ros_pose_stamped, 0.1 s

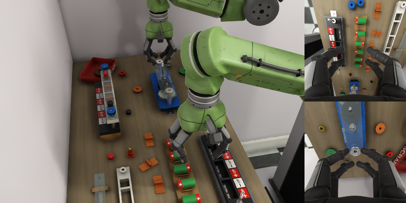R 423 -313 88, 0 0 -100, 99 -10 0, 27, tips 19 -21 146, 18 21 147, -18 10 143, -18 -10 143. L 426 165 150, 0 0 -100, 100 0 0, 55, tips 18 36 146, 18 -36 146, -18 -36 147, -18 36 146. Base. Camera 587 585 683, -11 -74 -66, -98 17 -3
right_pose: {position: {x: 0.4227, y: -0.3132, z: 0.0876}, orientation: {x: -0.742, y: -0.671, z: -0.001, w: 0.001}}
right_gripper: {position: 0.0267}
right_thumb: {thumb_x: 0.0186, thumb_y: -0.0212, thumb_z: 0.1464}
right_index: {index_x: 0.0184, index_y: 0.0215, index_z: 0.1471}
right_middle: {middle_x: -0.0184, middle_y: 0.0099, middle_z: 0.1426}
right_ring: {ring_x: -0.0184, ring_y: -0.0097, ring_z: 0.1428}
left_pose: {position: {x: 0.4263, y: 0.1645, z: 0.1503}, orientation: {x: -0.708, y: -0.707, z: 0.000, w: 0.002}}
left_gripper: {position: 0.0554}
left_thumb: {thumb_x: 0.0184, thumb_y: 0.0357, thumb_z: 0.1463}
left_index: {index_x: 0.0184, index_y: -0.0357, index_z: 0.1465}
left_middle: {middle_x: -0.0184, middle_y: -0.0356, middle_z: 0.1465}
left_ring: {ring_x: -0.0184, ring_y: 0.0357, ring_z: 0.1465}
base: {forward: 0.0000, left: 0.0000, turn_left: 0.000}

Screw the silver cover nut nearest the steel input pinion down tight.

right_pose: {position: {x: 0.4312, y: -0.3125, z: 0.0879}, orientation: {x: -0.565, y: -0.825, z: 0.000, w: 0.001}}
right_gripper: {position: 0.0283}
right_thumb: {thumb_x: 0.0186, thumb_y: -0.0216, thumb_z: 0.1464}
right_index: {index_x: 0.0184, index_y: 0.0225, index_z: 0.1471}
right_middle: {middle_x: -0.0184, middle_y: 0.0169, middle_z: 0.1446}
right_ring: {ring_x: -0.0184, ring_y: -0.0177, ring_z: 0.1448}
left_pose: {position: {x: 0.4263, y: 0.1648, z: 0.1504}, orientation: {x: -0.708, y: -0.707, z: 0.000, w: 0.001}}
left_gripper: {position: 0.0559}
left_thumb: {thumb_x: 0.0184, thumb_y: 0.0354, thumb_z: 0.1463}
left_middle: {middle_x: -0.0184, middle_y: -0.0360, middle_z: 0.1465}
